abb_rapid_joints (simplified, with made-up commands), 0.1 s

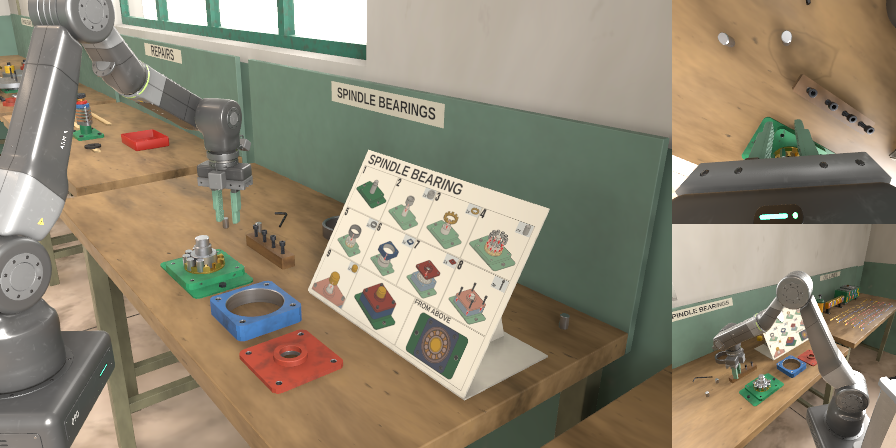R joints -64 38 82 0 60 -8, 345 433 84, 0 0 -100, 95 -32 0, 30. Torso joints 465. Base. Camera 587 -873 576, 0 93 -37, 100 -1 -2
MoveAbsJ [-63.8,38.4,81.9,0.1,59.9,-7.8], v10, fine, tool0;
g_MoveTo 29.7;
Set_torso [465.0];
Set_base [0.0,0.0,0.0];

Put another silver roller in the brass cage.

MoveAbsJ [-63.8,43.6,72.8,0.2,63.5,-4.8], v400, fine, tool0;
